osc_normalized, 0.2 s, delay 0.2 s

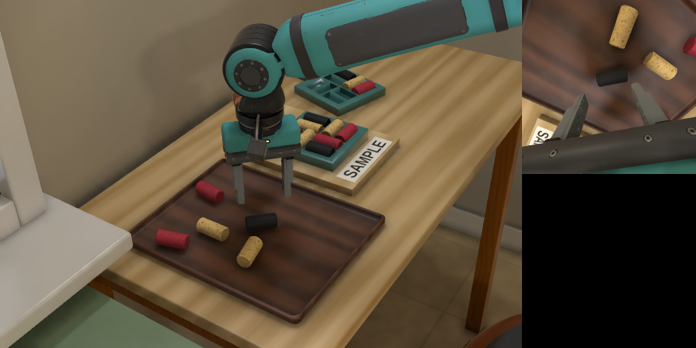R 615 42 70, 0 -1 -100, 90 44 0, 62. Camera 350 905 729, 24 -79 -57, -96 -27 -4

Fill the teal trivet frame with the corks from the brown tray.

[0.000, 0.000, 0.000, 0.000, 0.000, 0.000, -0.13]
